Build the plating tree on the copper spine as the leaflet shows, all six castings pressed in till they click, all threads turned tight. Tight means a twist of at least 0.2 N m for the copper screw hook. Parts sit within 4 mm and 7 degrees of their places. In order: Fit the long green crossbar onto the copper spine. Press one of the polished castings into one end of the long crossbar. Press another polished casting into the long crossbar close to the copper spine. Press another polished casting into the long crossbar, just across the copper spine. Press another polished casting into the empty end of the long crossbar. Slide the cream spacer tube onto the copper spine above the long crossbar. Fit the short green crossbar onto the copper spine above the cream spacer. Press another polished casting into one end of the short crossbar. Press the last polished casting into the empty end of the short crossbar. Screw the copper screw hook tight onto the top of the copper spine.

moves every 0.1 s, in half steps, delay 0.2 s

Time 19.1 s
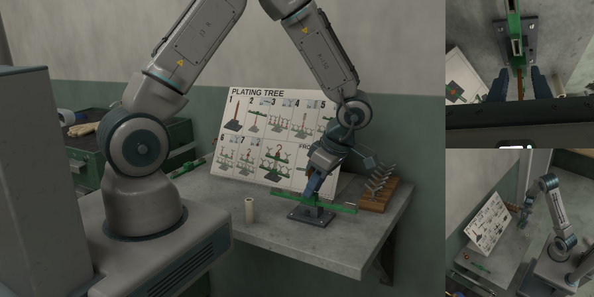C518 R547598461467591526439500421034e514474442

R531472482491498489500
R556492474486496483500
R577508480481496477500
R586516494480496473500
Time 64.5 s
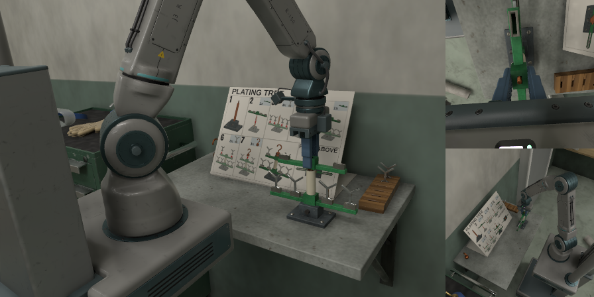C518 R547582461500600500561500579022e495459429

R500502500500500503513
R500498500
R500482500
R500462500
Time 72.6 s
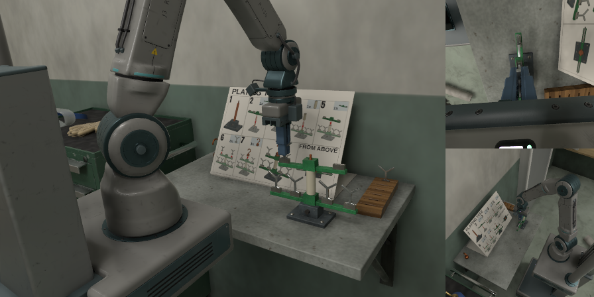C518 R533577472501600500562500579004e486456431

R500498500
R500494500
R500478500
R500460500
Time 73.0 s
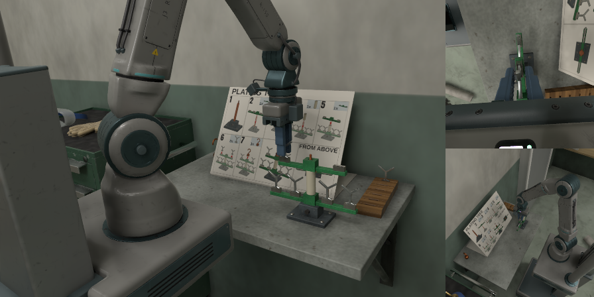C518 R533577472500600500562500579016e486456431

R503448500
R510448502500500500511
R533462509502498499500
R561484517
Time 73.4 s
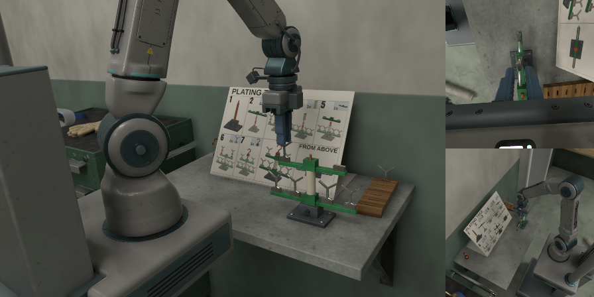C518 R533568472500600500562500579016e482454429

R591510525502498499500
R612530531503498497500
R621544532505498496500
R621552532506498495500
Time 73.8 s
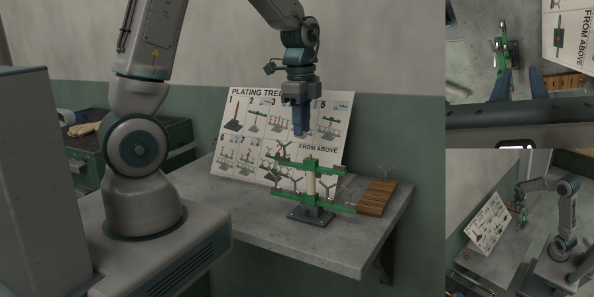C518 R548566476501600501560499580027e487456431

R619560534506496495500e596566537
R618564535505496496500
R616568536505496496500
R612570534506498495500
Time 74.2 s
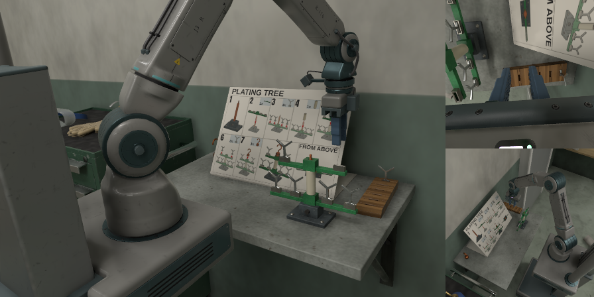C518 R572577483503600504559495581027e508468438

R606568534506498495500
R598560533505498496500
R576546525
R551530515
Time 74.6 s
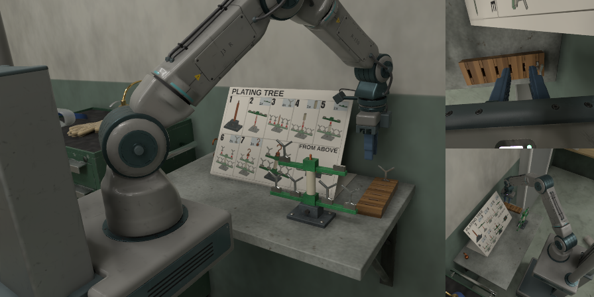C518 R597592491505600508557491582027e529491445

R526514507
hold
hold
hold
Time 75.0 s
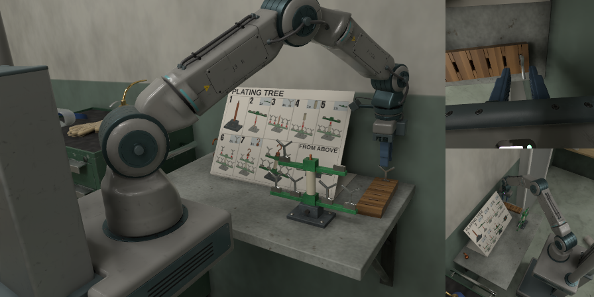C518 R604596493505600508557490582027e534499447

R500510503
R501524504
R501538504500498500500
R503544503
